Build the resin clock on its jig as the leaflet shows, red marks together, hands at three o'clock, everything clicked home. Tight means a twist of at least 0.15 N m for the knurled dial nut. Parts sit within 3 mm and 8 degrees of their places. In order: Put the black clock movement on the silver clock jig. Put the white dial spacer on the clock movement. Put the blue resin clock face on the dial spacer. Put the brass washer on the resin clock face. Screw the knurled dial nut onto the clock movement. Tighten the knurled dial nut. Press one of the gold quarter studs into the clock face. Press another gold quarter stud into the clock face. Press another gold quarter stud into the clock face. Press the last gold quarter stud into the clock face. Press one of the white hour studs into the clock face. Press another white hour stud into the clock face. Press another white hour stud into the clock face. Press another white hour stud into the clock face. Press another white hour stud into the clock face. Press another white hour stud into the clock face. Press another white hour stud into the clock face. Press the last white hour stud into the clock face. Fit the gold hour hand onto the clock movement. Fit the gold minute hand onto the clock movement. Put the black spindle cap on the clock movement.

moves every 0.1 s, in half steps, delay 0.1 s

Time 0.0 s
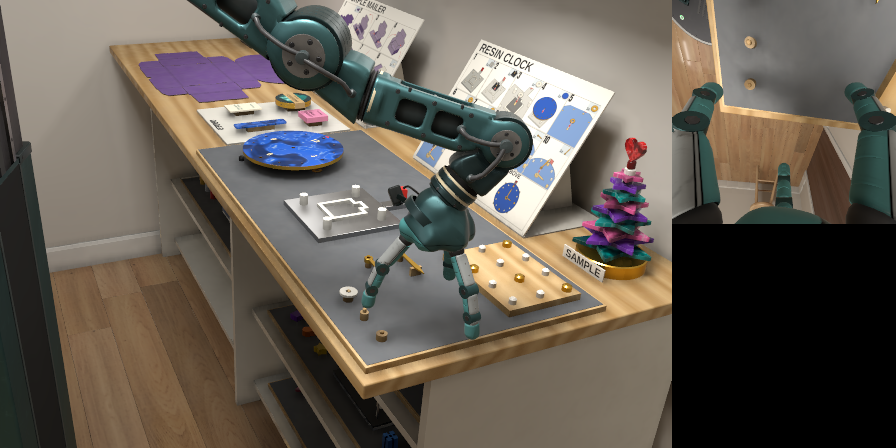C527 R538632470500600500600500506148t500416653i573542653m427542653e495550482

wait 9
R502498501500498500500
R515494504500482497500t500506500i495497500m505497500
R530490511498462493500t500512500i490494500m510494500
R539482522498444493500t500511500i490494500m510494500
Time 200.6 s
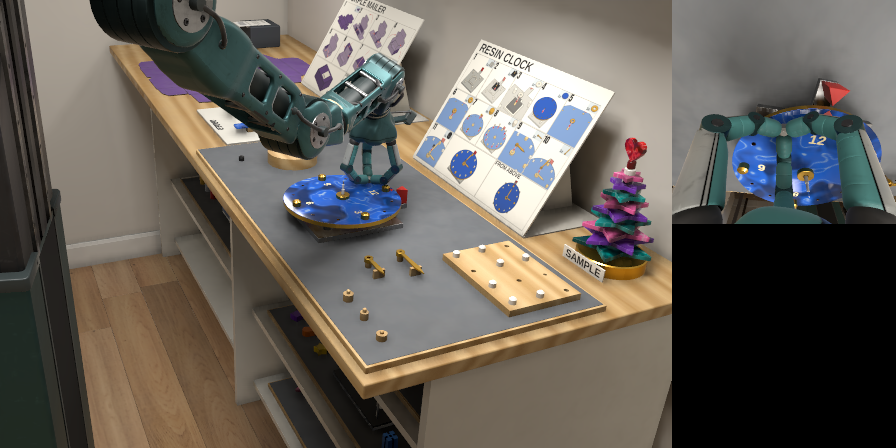C527 R522641587500600500508500400007t500488636i510506636m490505636e489586513

R497520495i487491489m513491489
R497524495i487491489m513491489
Ri487491489m513491489
Ri487491489m513491489
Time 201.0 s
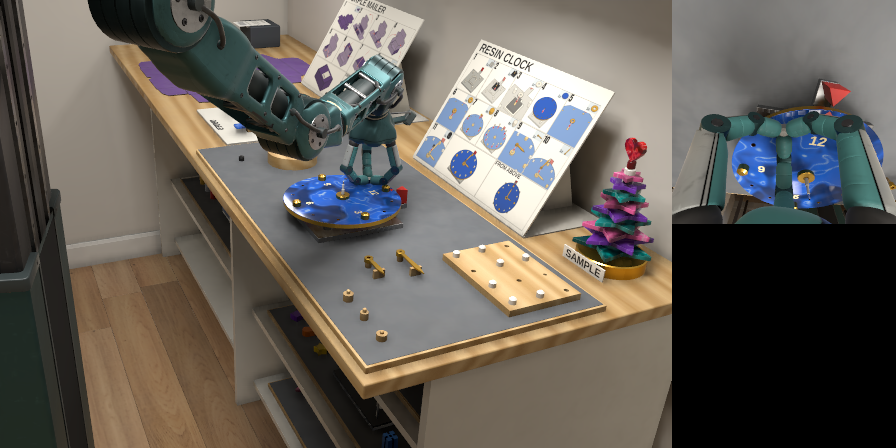C527 R522641587501600501508501400007t500488635i510506636m490506636e489587513

R498512496i487490489m513491489
R500502497i487490489m513491489
R501494498i487490489m513491489
R502490501i487490489m513491489
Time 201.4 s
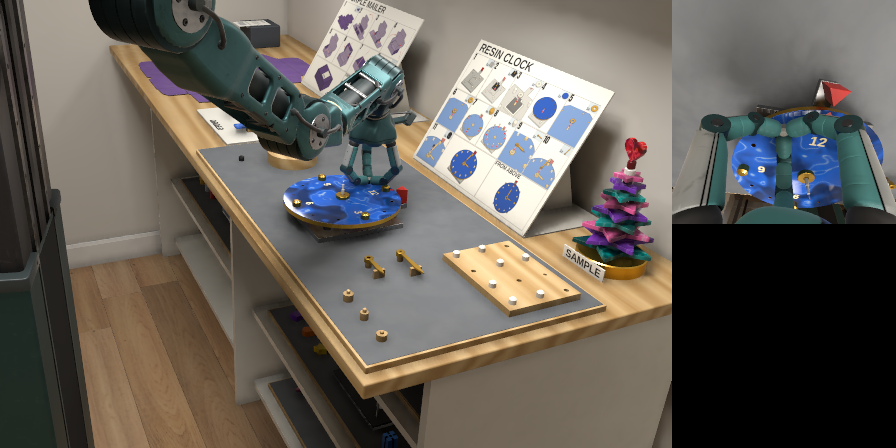C527 R522641587500600500508500400007t500488635i510506636m491505636e489586513

R502488501i487490489m513491489
Ri487490489m513491489
Ri487490488m513491488
Ri487490488m513491488
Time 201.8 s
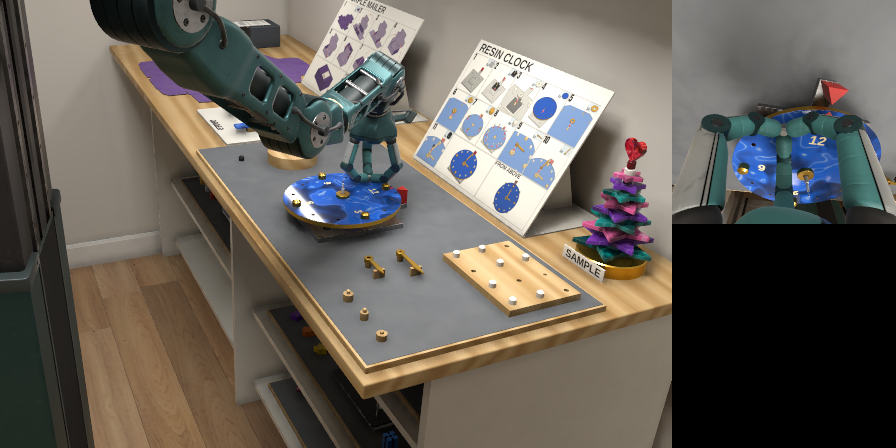C527 R522640587500600500508500400007t500488636i510506636m491505636e489586513

Ri487490488m513491488
Ri487490488m513491488
Rt500508495i490492492m510493492
R500502500t500503498i496497497m504497497
R500504500t500499500i501500500m499500500
R500504500t500498500
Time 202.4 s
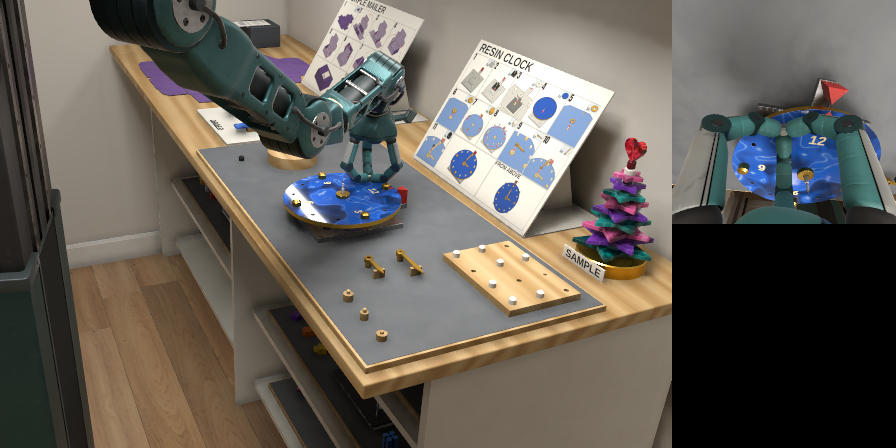C527 R522640587500600500508500400007t500488636i510506636m490506636e489586513

R501498498t500498500i502501500m498501500
R507480495500504500500t500497500i502501500m498501500
R516466490500506500500t500494500i505503500m494503500
R546468473500512500500t500492500i508505500m492505500
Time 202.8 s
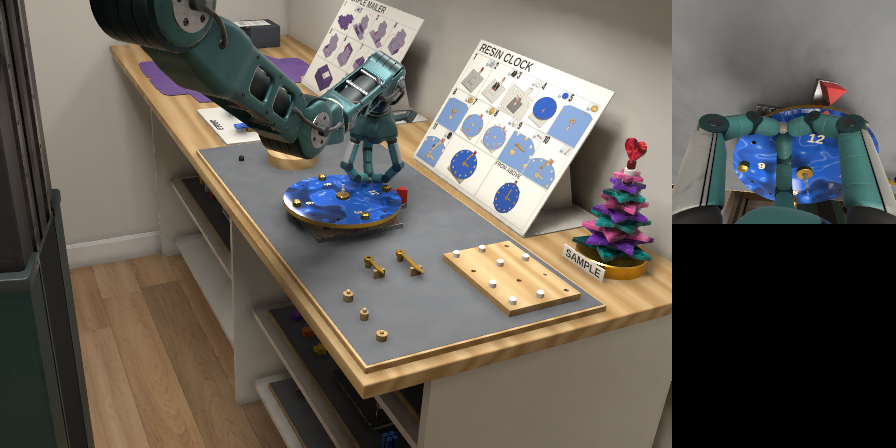C527 R524637586500600500506500400012t500485636i512507637m488507637e490586513

R575480455499520502500
R592490444499524502500
R593496439500524500500
R590500434500524500500
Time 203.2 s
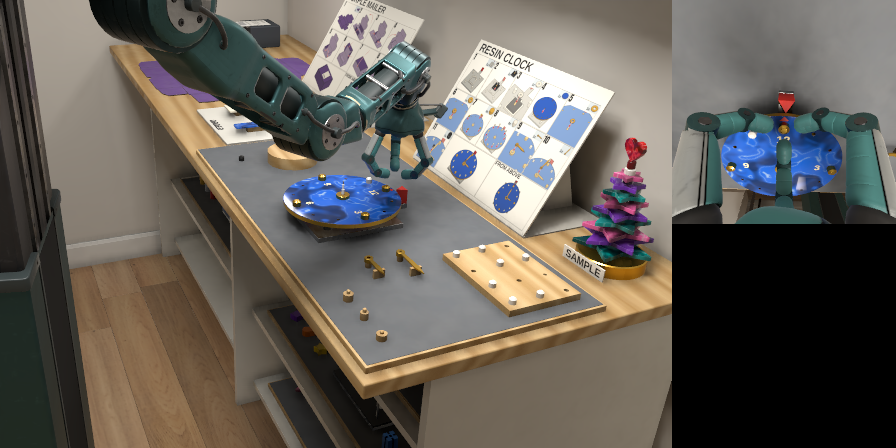C527 R537634578500600500494500400028t500478636i519511636m481511637e496585509

R585500430500524500500
R582500428500524500500
R579500425498524499500
R577500421498524499500
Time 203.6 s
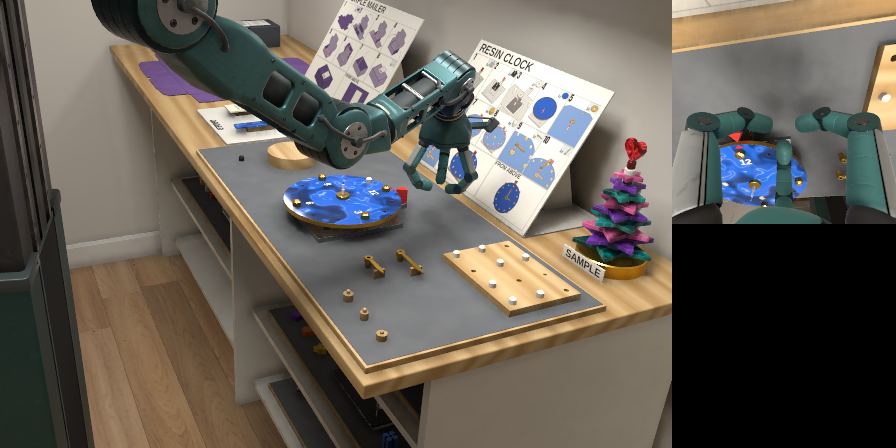C527 R555634564499600500476500403029t500477636i520511637m481511637e504585502

R575500417500524500500
R571500416500524500500
R566500412500524500500
R563502410498524499500
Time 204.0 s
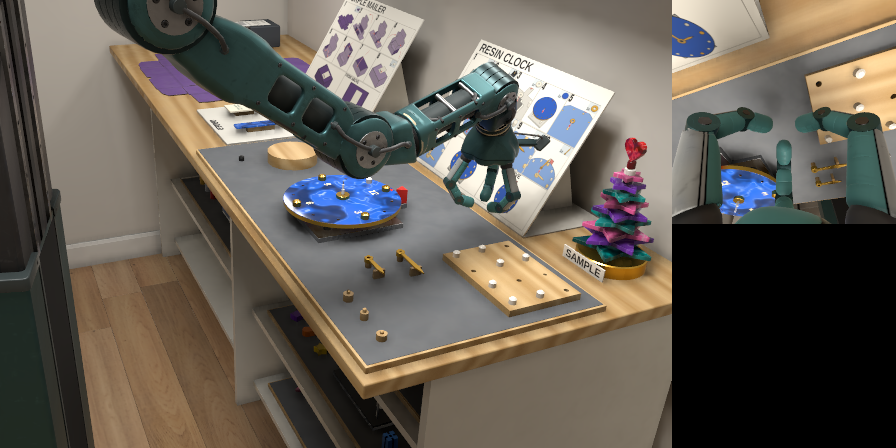C527 R574634544499600500457500410029t500477636i520511637m481511637e512585491

R558506410498524499500
R542516429500520500500
R529528452500514500500
R515530476
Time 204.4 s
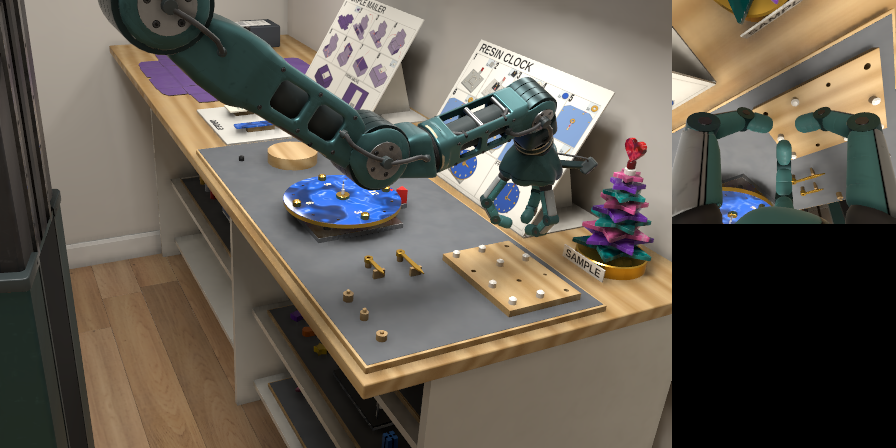C527 R584635528499600500444500417029t500477636i520511637m481511637e515585485

R504524493
R499514502
hold
R500500500
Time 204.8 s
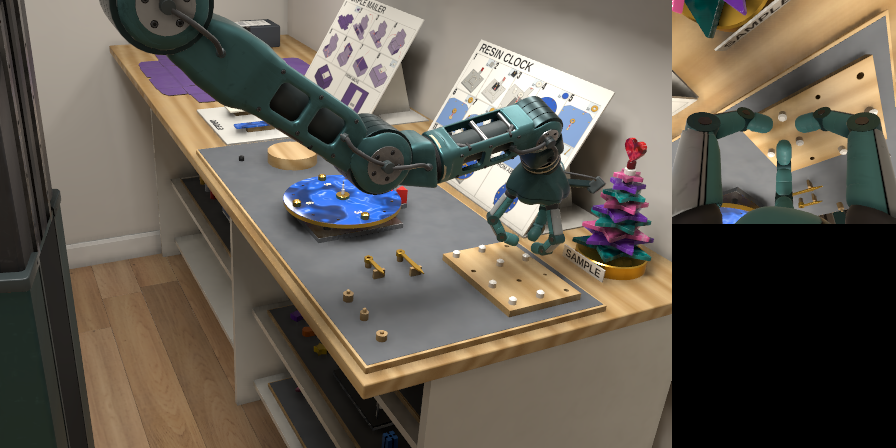C527 R585640525499600500442500419029t500477636i520511637m481511637e515585484

hold
hold
hold
R502512501t500501500i499500499m501500499
R502526501t500504499i495497497m505497497
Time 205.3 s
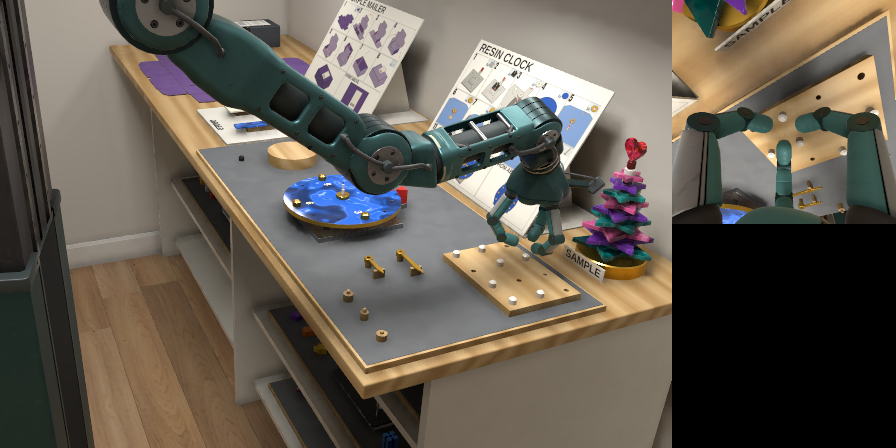C527 R586641525500600500442500418029t500477636i520511637m481511637e515585484

R503532500t500503501i498499500m502499500
R501528498t500502499i497499499m503498499
R501516498t500506497i493496496m507496496
Rt500500499i499500500m501500500
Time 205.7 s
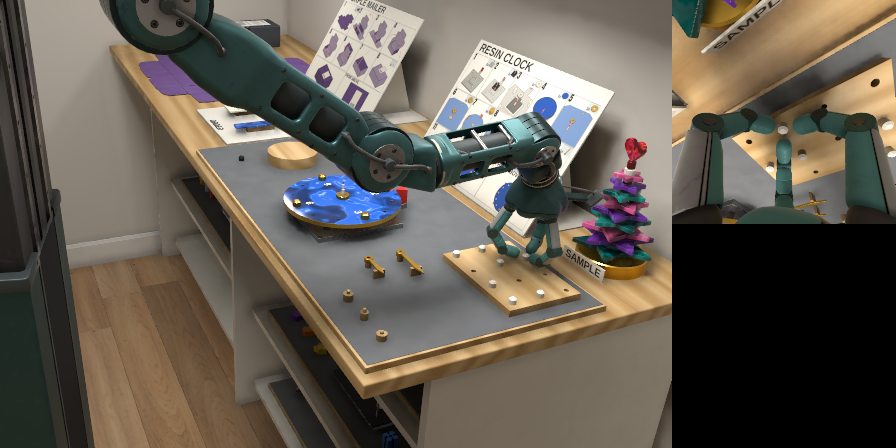C527 R586647525499600500442500418022t500480636i517510635m484509635e516585484

Rt500504498i495497497m505497497
Rt500498502i503502503m497502503
Rt500500503i500500503m500500503
Rt500502502i499499503m501499503
Rt500504501m503498501
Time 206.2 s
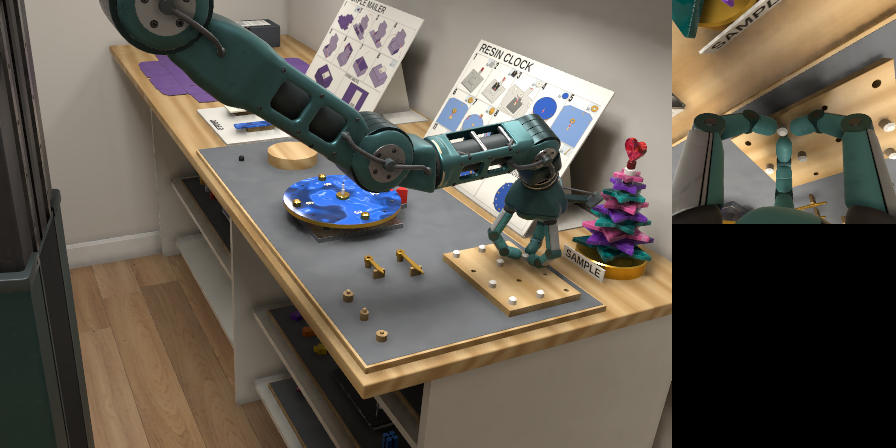C527 R586647525500600500442500418017t500482636i515508636m486508636e516585484

Rt500505500i496498500m504497500
Rt500505500i496497500m504497500
Rt500502500i496498500m504497500
Rt500499500i496497500m500500499
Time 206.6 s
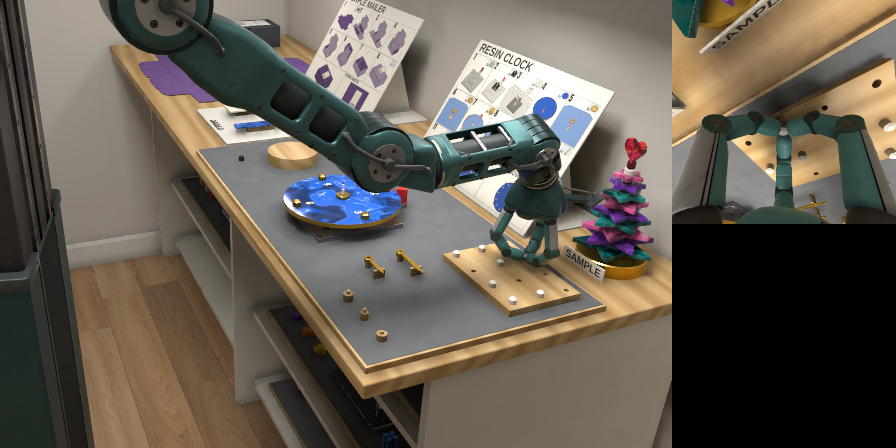C527 R586647525500600500442500418008t500487637i510506637m490506638e516585484

Rt500504497i495497496m506497495
Rt500509494i490494491m511493491
Rt500509494m512493491
R500498500m511493492
R499478502500498500500
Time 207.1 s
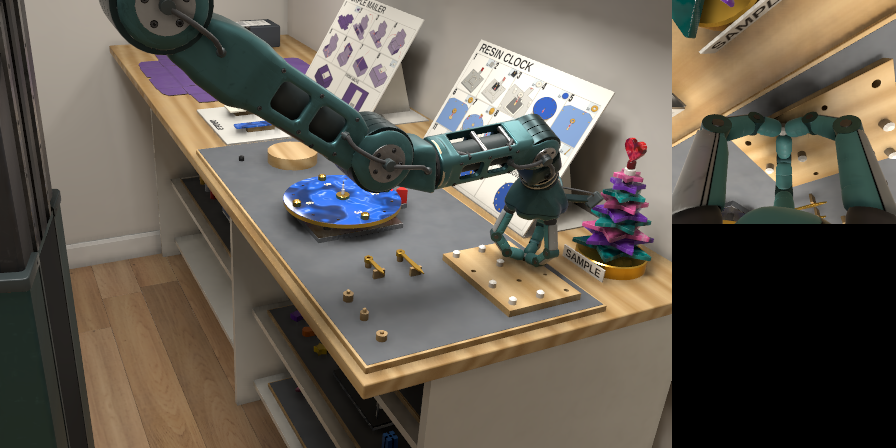C527 R586647525500600500442500418007t500488636i509505636m490506636e516585484

R495454509500492500500
R482436532501480498500
R466432557500472500500
R450446578500468500500i490494491m511493491
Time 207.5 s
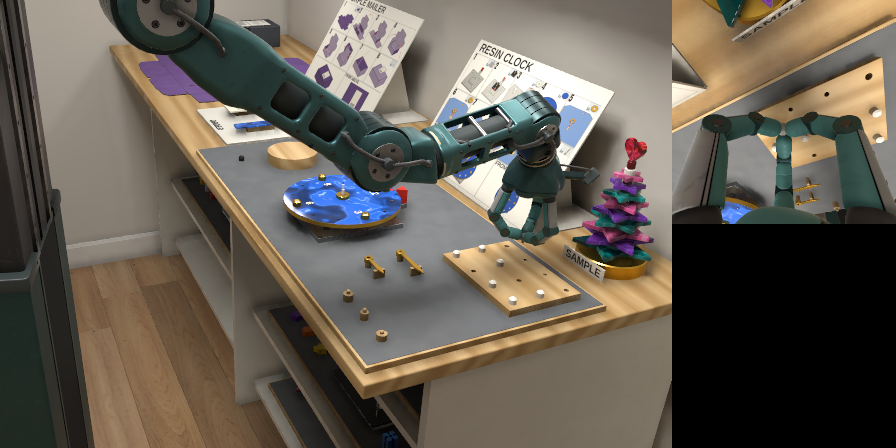C527 R583637529500600501450501413007t500488636i509505636m490506636e515585485

R441466588500466500500i491494492m511493492
R432482589499466502500i490494491m511493491
R430488590499466502500i491494492m511493492
R425494586500466500500m510493492
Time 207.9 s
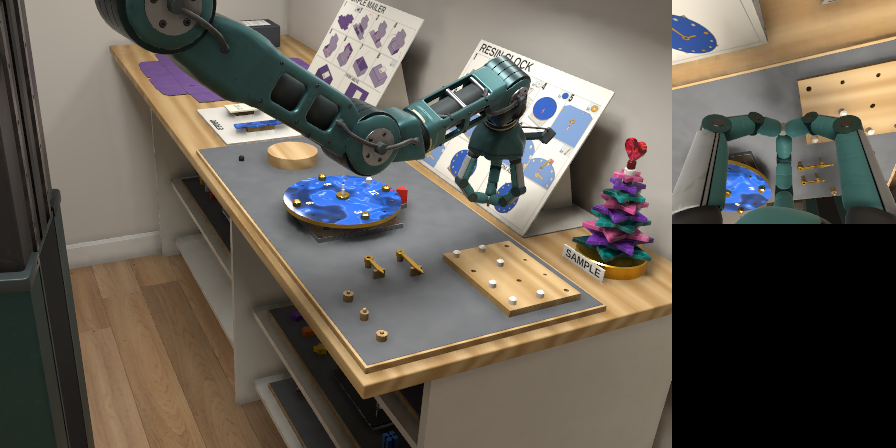C527 R570630548500600500473500404007t500488636i509505636m490506636e512583493

R422498583502466501500m510493492
R418500578502466501500
R415498575500466500500
R411500572500466500500
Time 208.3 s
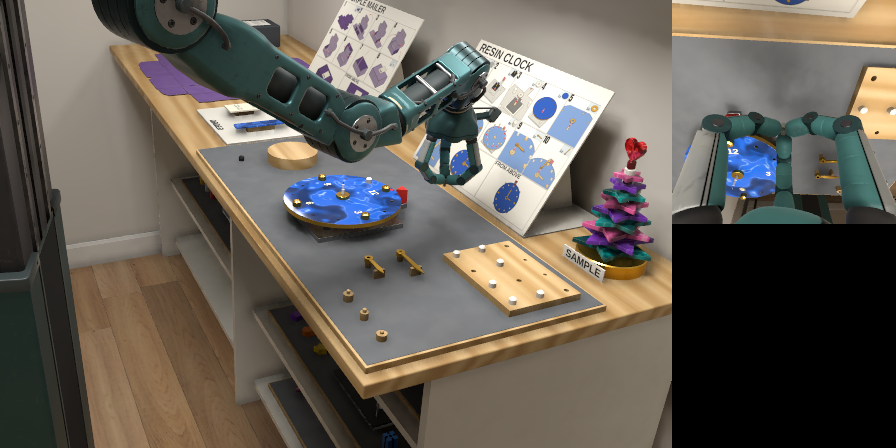C527 R551629567500600500502500400007t500488636i509505636m490506636e504582505

R408500569502466501500
R407500564502466501500
R405500559500466500500
R400500556500466500500
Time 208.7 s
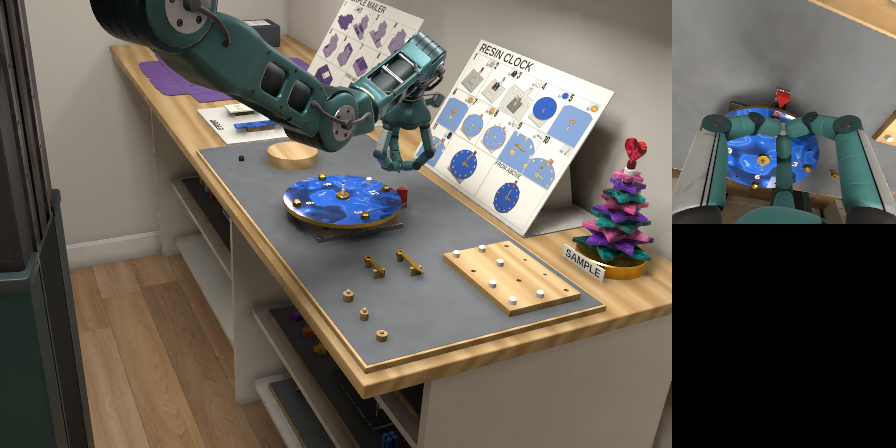C527 R533629580500600500524500403007t500488636i509505636m490506636e498582510

R401502551502466501500
R416512540502470501500
R436522528500476500500i490494491m510493492
R466528513m510493492
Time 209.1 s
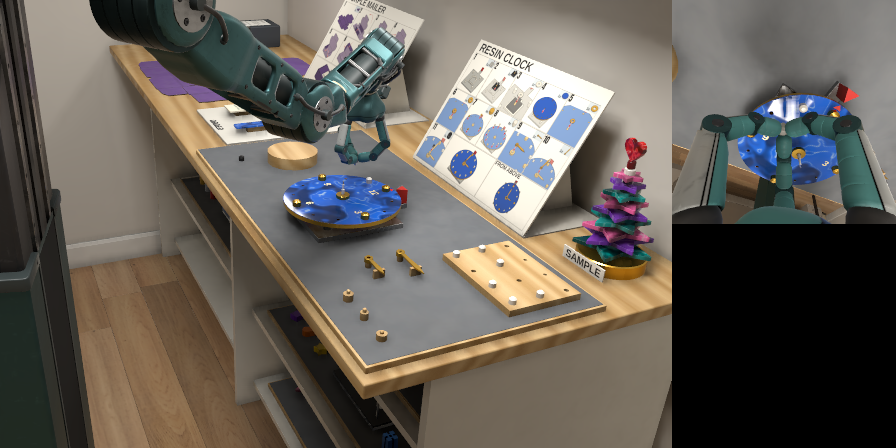C527 R514631590500600500546500411007t500488636i509505636m490506636e490581517

R491524505500496503500m510493492
R501514498m510493492
R503504500m510492492
Rm510492492
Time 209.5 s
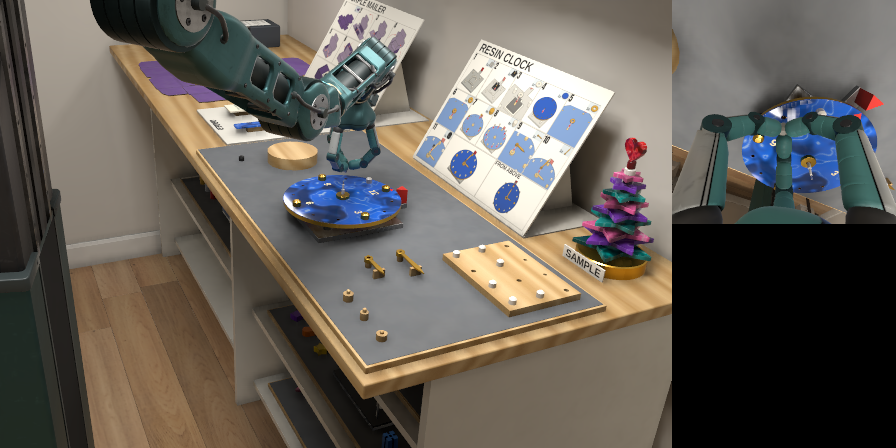C527 R511635591499600500549500413007t500488636i509505636m490506636e488581518

Rm510492492
Rm510492492
Rm510492492
Rm510492492
Rm510492492
Rm510492492
R500508500m510492492
R501516498m510492492
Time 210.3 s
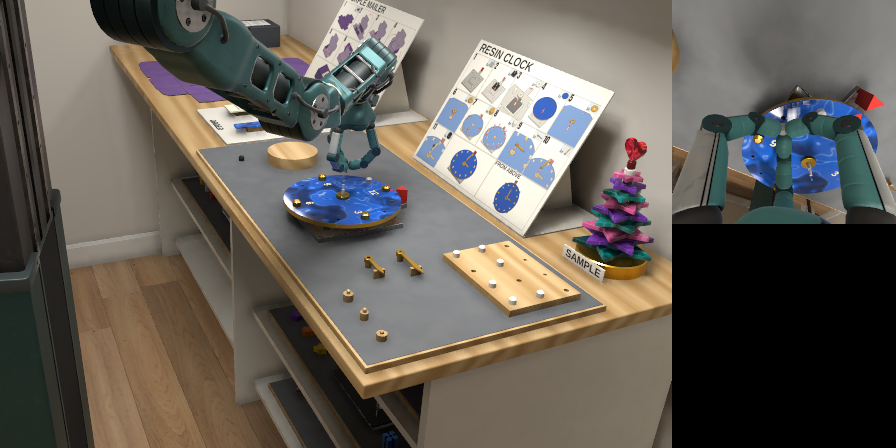C527 R511636591499600500549500413007t500488636i509505636m490506636e488581518

R503518500m510492492
R503516500501500498500m509492492
R501510498m509492492
Rm509492492
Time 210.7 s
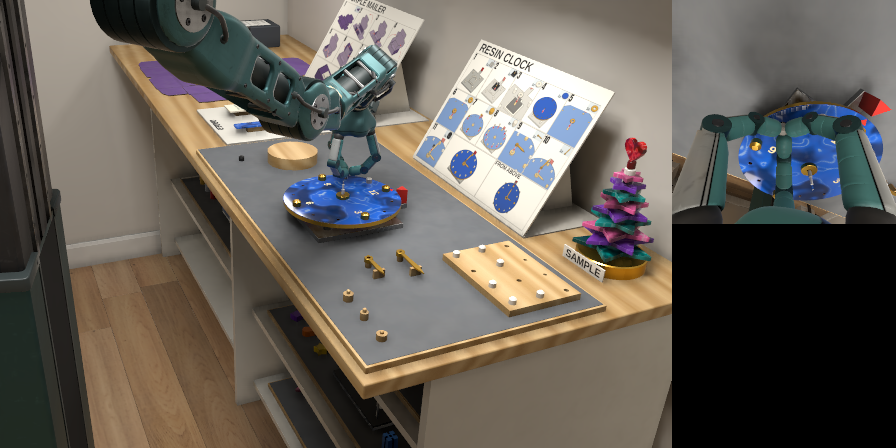C527 R512639591500600500549500413007t500488636i509505636m490506636e489581518

R500500500m509492492
Rm509492492
R500500500m509492492
R500504497m509492492
R499510494m509492492
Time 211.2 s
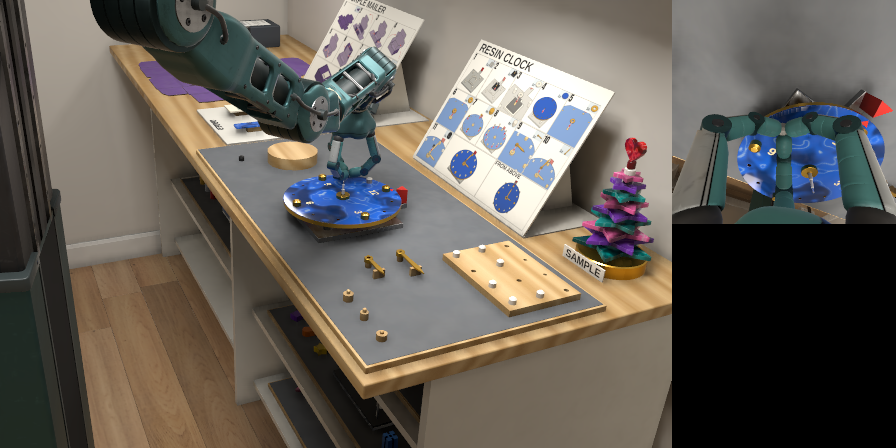C527 R512639591500600500549500413007t500488636i509505636m490506636e488582517

R499514494m509492492
R499516494t500509494i489493489m511491491
R501520493t500510493i487492488m512490490
R501524493t500511493i486491487m513489489
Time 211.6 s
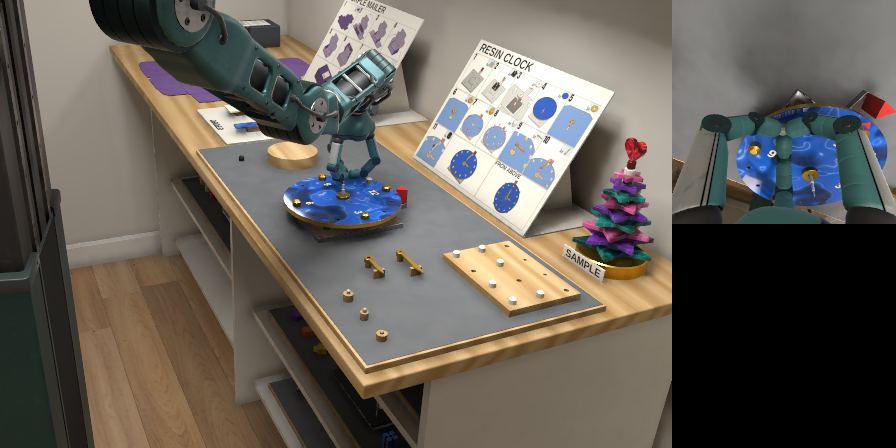C527 R512640591500600502549501413007t500488636i509505636m490506636e488582517

R501524493m513489489
Rm513489489
R501512493i486491487m513489489
R501502496m513489489
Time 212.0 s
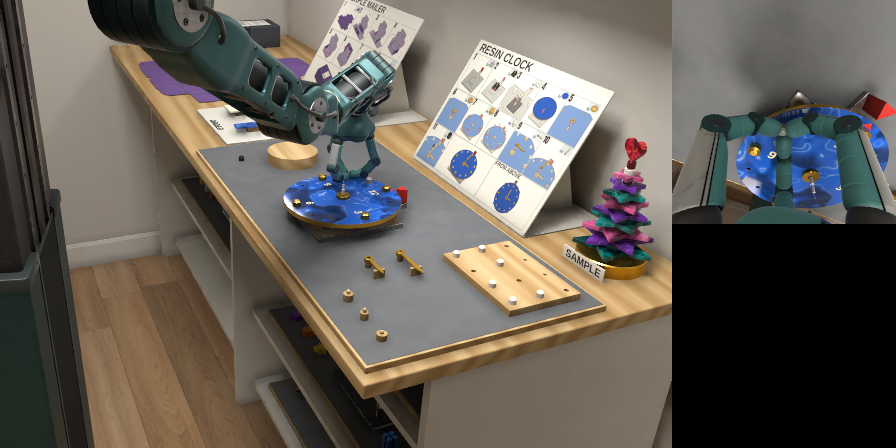C527 R512641591500600502549501413007t500487636i509505636m490506636e488582517

R500496497m513489489
R501490498m513489489
R500490500t500509494i488492489m511490491
R500492500t500510493i487492487m512489489
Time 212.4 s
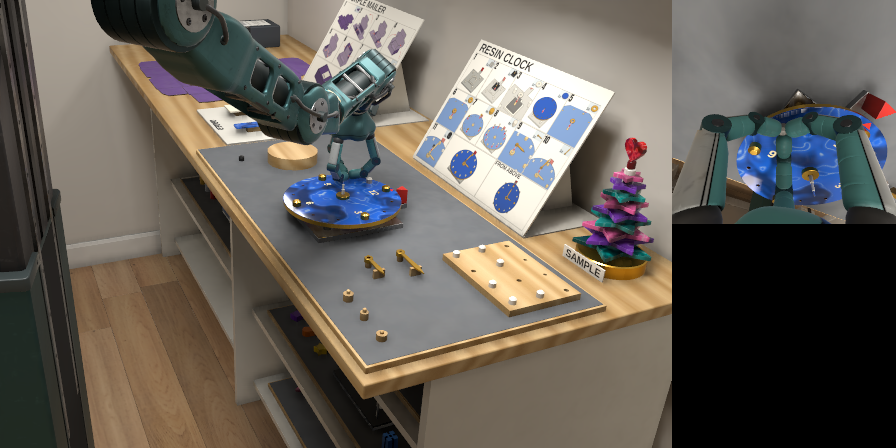C527 R512640591500600500549500413006t500488636i509505636m490506636e488582517

R500496500t500511492i486491486m513489488
Rt500509493i488492488m511490490
R499498502t500508495i490494491m509491492
Rt500509494i489493489m510490491
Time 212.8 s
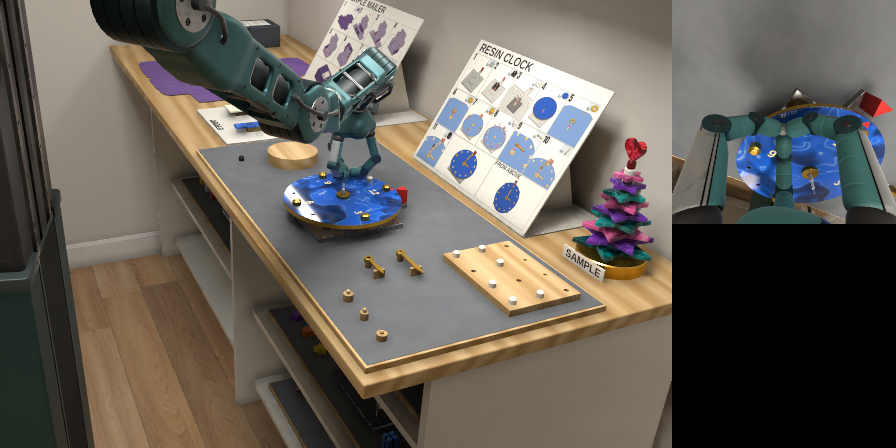C527 R512639591500600500549500413007t500488636i509505636m490506636e488582517

Rt500507495i491494492m508492493
R500502500t500502499i497498498m503497498
R500504500t500499500i501500500m499500500
Rt500498500i501501500m499501500
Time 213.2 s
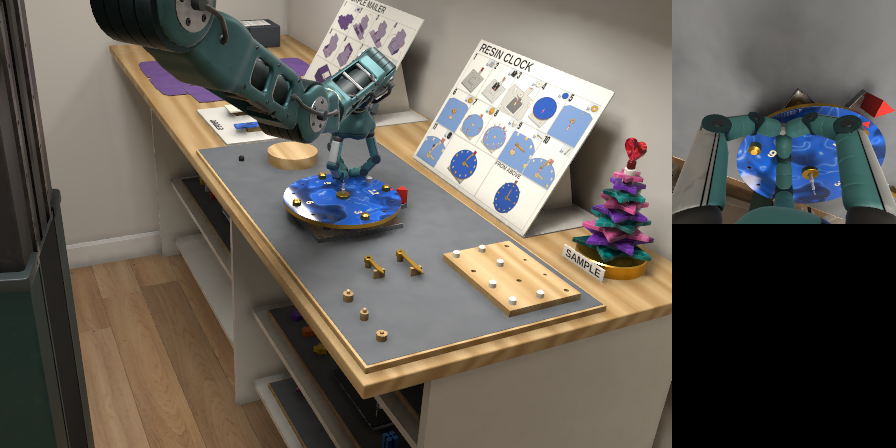C527 R512640591500600500549500413007t500487637i509505636m490506637e488582517

R501498498t500497500i502501500m498501500
R507484495500502500500t500497500i504502500m497502500
R519468490500506500500t500492500i508505500m492504500
R547468471499512502500i509505500m492505500
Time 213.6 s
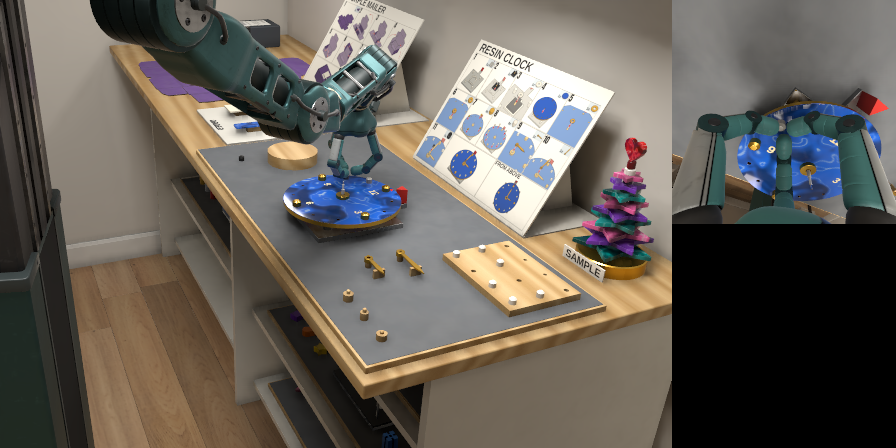C527 R513637590500600501548501412012t500484636i512507636m488507637e488582517

R574480454499518502500t500494500
R588492443500520500500
R590498437500520500500
R588500433498522499500
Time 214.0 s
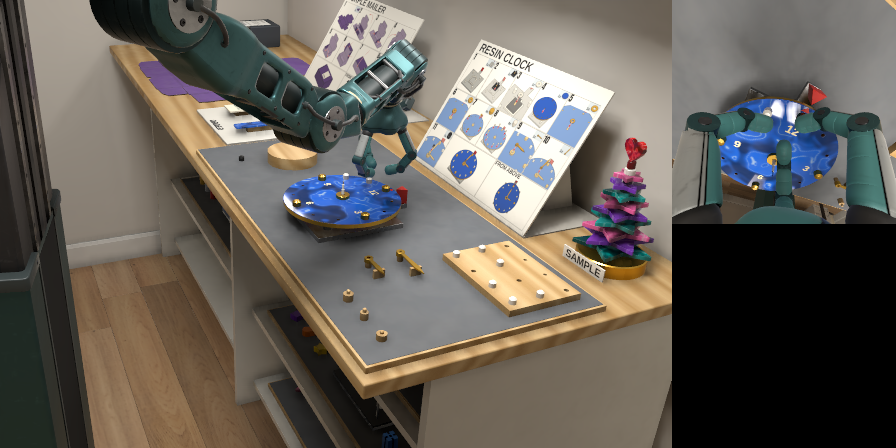C527 R528634580500600501537501407029t500477636i520511636m481511637e494583512

R584500432498522499500
R579500428500522500500
R578500424500522500500
R576500420500522500500
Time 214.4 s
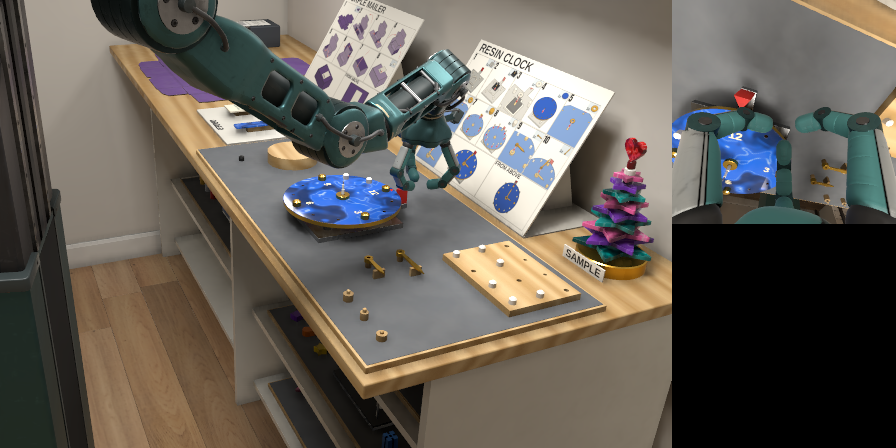C527 R548634563500600501519501402029t500477636i520511636m480511637e504586502

R573500417498520499500
R568500416498520499500
R565500414500522500500
R560500410500522500500
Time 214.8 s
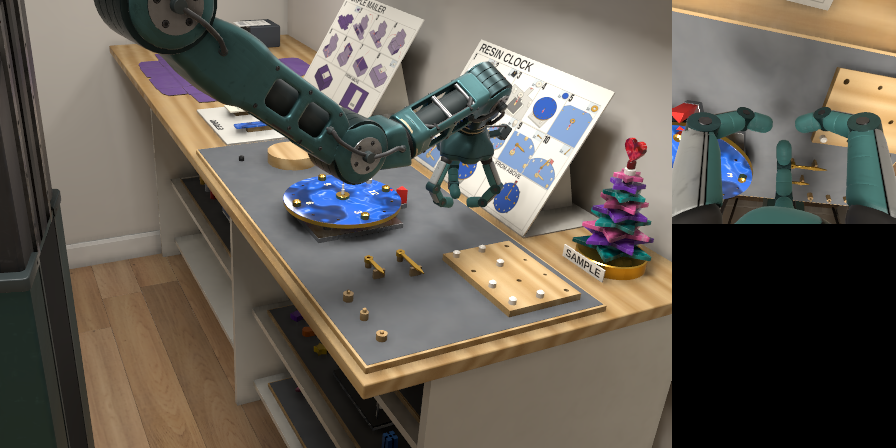C527 R563634545500600501503501400029t500477636i520511636m480511637e509587492

R557500407498522499500
R553500404498522499500
R550500401499522502500
R544500402499522502500
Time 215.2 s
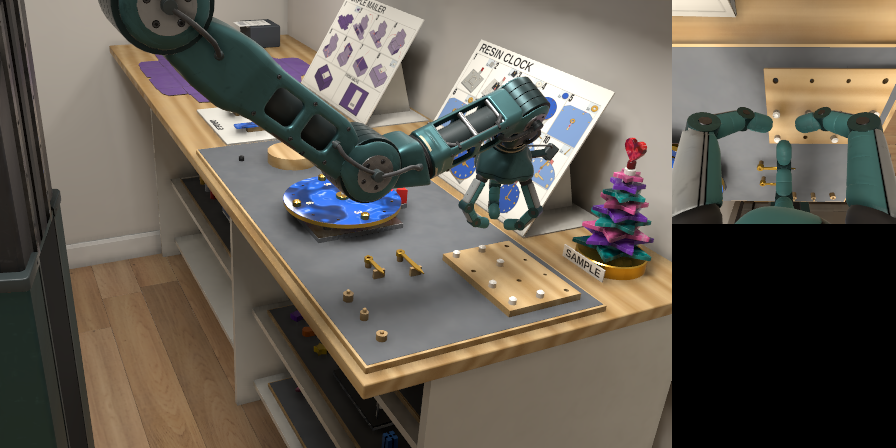C527 R574634527500600500489500401029t500477636i520511636m480511637e512589484

R541500399500522500500
R535502397498522499500
R531506402498522499500
R522518422500518500500
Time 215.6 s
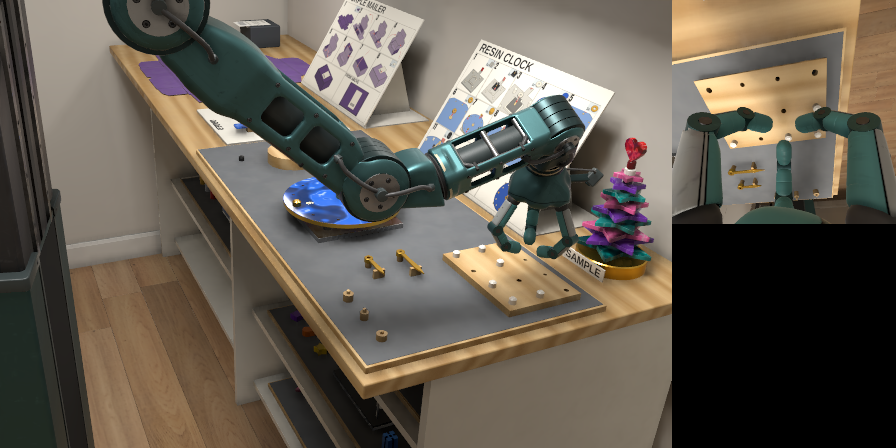C527 R583634503500600500470500404029t500477636i520511636m480511637e515591471

R513528446500512500500
R506530474498506499500
R504524493
R500514500
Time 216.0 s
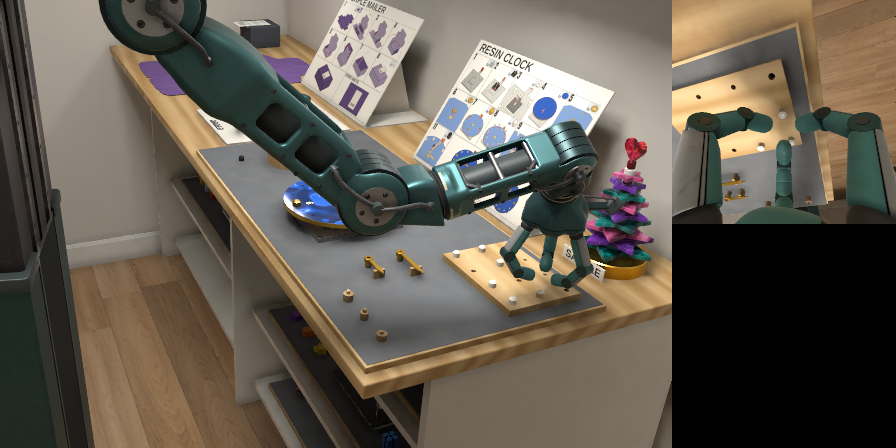C527 R585640496500600500465500406029t500477636i520512636m480511637e514592467

R499504502500500500500
hold
hold
hold
R502514501t500502500i499499500m501499500
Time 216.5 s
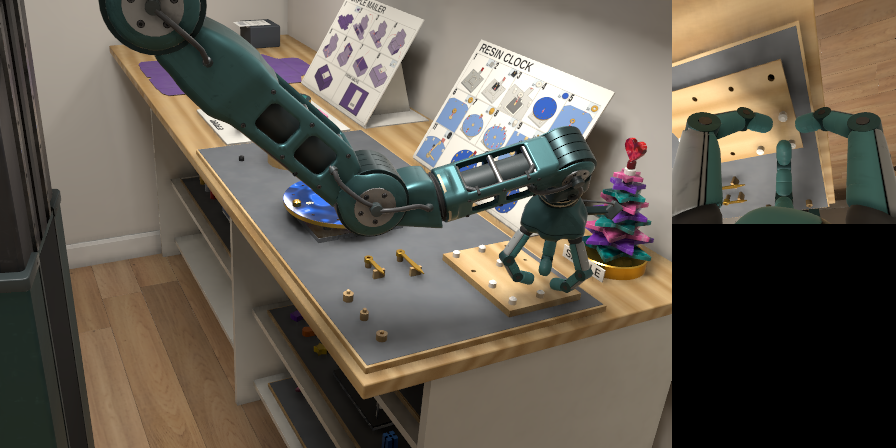C527 R585640496500600500465500406029t500477636i520512636m480511637e514592467

R502526501t500504498i496498498m505497497
R502532501t500503500i498499500m502499500
R500528500t500502499i498499499m503498498
R500516500t500505497i493496496m507496496
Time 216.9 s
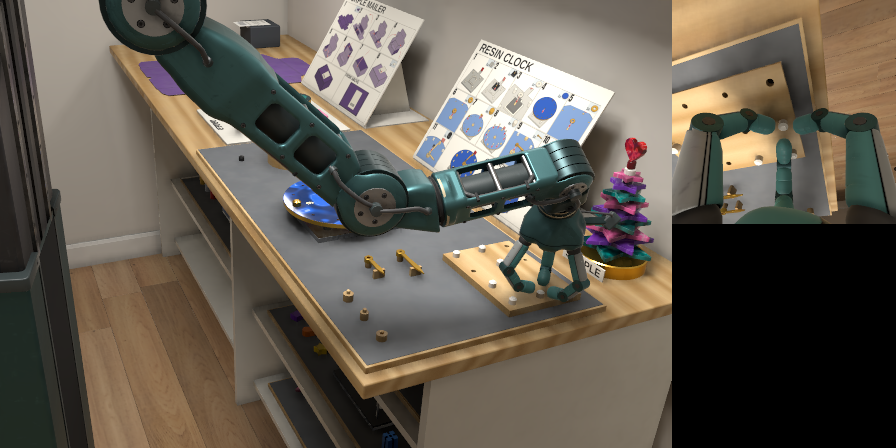C527 R585646496500600500465500406023t500480636i518510635m483510636e514592467

Rt500499500i499500500m501499500
Rt500503498i494497497m505497497
R500500500t500498503i502501503m497502503
Rt500501502i500500503m500500503
Rt500503502i499499503m501499503
